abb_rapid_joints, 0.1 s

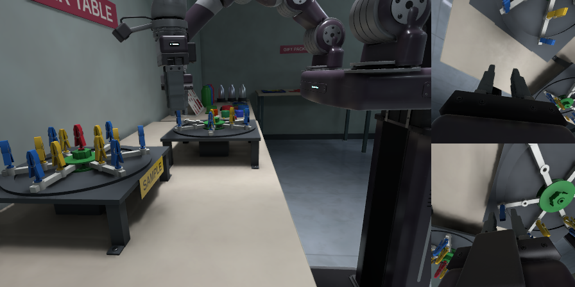R joints -10 43 21 69 1 47 69, 548 -101 167, 1 1 -100, -86 -52 -2, 34. L joints 6 5 62 58 0 56 -164, 474 234 234, -1 0 -100, 37 -93 0, 36. Torso joints 729. Base. Camera 347 750 291, 9 -96 -27, -100 -8 -3
T_ROB_R: MoveAbsJ [-10.1,42.9,20.7,68.6,0.5,46.9,68.7], vmax, fine, tool0;
T_ROB_R: g_MoveTo 33.7;
T_ROB_L: MoveAbsJ [6.2,4.6,61.7,58.0,0.1,56.0,-164.4], vmax, fine, tool0;
T_ROB_L: g_MoveTo 36.4;
Set_torso [728.6];
Set_base [0.0,0.0,0.0];

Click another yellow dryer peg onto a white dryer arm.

T_ROB_R: MoveAbsJ [-9.8,40.0,19.7,69.6,0.5,49.7,66.2], vmax, fine, tool0;
T_ROB_L: MoveAbsJ [6.2,4.5,61.8,58.0,0.1,56.0,-164.3], vmax, fine, tool0;
Set_base [0.1,0.1,0.0];
